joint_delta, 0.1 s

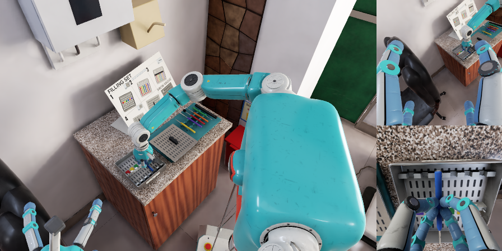R joints 71 30 -89 65 -95 66 -141, 524 -168 817, 0 -1 -100, 98 20 -1, 7, tips 0 -11 122, 10 0 123, 0 10 123, -11 0 123. L joints 47 74 7 102 -67 85 -77, 442 330 1340, 47 -71 -52, -62 -69 38, 126, tips 0 73 123, 73 0 123, 0 -73 123, -73 0 123. Torso joints 511. Base. Camera 202 442 1792, 13 -66 -74, -98 -21 1

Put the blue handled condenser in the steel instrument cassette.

R500501500501499500501493t500513492i477500485m500477484r522500485 B500500500
